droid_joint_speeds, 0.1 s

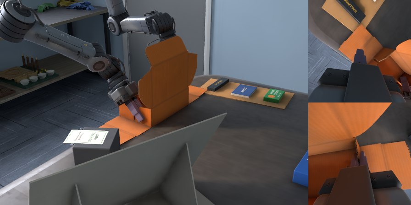R joints 62 31 -110 95 -16 -59 122, 525 -110 30, 68 0 -74, -1 -100 0, 7. L joints -2 12 -12 111 -19 -85 68, 473 209 85, 38 7 -92, 52 -84 15, 0. Torso joints 453. Base. Camera 1284 -1003 631, -56 71 -42, 79 61 -3

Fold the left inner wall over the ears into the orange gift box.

[0.00, 0.00, 0.00, 0.00, 0.00, 0.00, 0.00, 1.00, -0.14, 0.24, 0.17, -0.01, -0.27, 0.59, -0.35, 1.00, 0.000, 0.000, 0.000, 0.00]
